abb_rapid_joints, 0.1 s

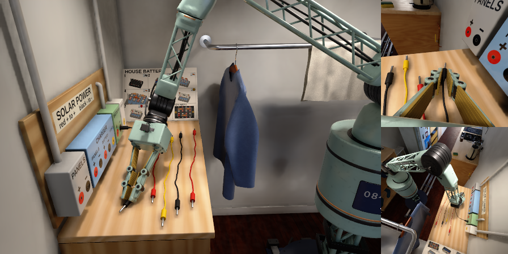R joints 83 54 105 -97 -50 27, 386 -772 27, 77 -4 -63, -6 -100 0, 14. Torso joints 195. Base. Camera 935 -405 541, -87 -26 -41, -28 96 -2
MoveAbsJ [82.9,54.3,104.9,-97.1,-50.1,27.1], vmax, fine, tool0;
g_MoveTo 14.3;
Set_torso [194.7];
Set_base [0.0,0.0,0.0];

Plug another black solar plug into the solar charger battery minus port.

MoveAbsJ [82.9,54.0,105.0,-97.4,-50.1,27.5], vmax, fine, tool0;
g_MoveTo 0.0;
Set_base [0.0,-0.1,0.0];
